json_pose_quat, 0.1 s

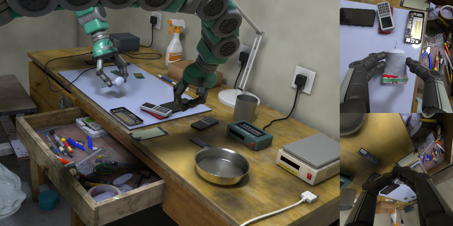R 749 -217 252, 6 37 -93, -71 66 22, 0, tips 0 -5 145, 12 1 144, -12 11 147. L 802 139 196, 3 -55 -84, -100 2 -5, 39, tips 0 27 145, 12 -28 147, -12 -31 146. Camera -89 -835 705, 71 57 -42, 66 -74 12
{"right": {"position": [0.749, -0.217, 0.252], "rotation": [0.100, -0.375, 0.907, 0.163], "gripper": 0.000, "thumb": [0.000, -0.005, 0.145], "index": [0.012, 0.001, 0.144], "middle": [-0.012, 0.011, 0.147]}, "left": {"position": [0.802, 0.139, 0.196], "rotation": [0.186, 0.664, -0.691, 0.217], "gripper": 0.039, "thumb": [0.000, 0.027, 0.145], "index": [0.012, -0.028, 0.147], "middle": [-0.012, -0.031, 0.146]}}

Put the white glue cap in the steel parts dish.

{"right": {"position": [0.738, -0.276, 0.250], "rotation": [0.063, -0.360, 0.925, 0.104], "thumb": [0.000, 0.010, 0.137], "index": [0.012, -0.006, 0.140], "middle": [-0.012, -0.009, 0.137]}, "left": {"position": [0.802, 0.139, 0.190], "rotation": [0.155, 0.673, -0.698, 0.190], "gripper": 0.025, "thumb": [0.000, 0.000, 0.136], "index": [0.012, -0.004, 0.139], "middle": [-0.012, -0.009, 0.140]}}
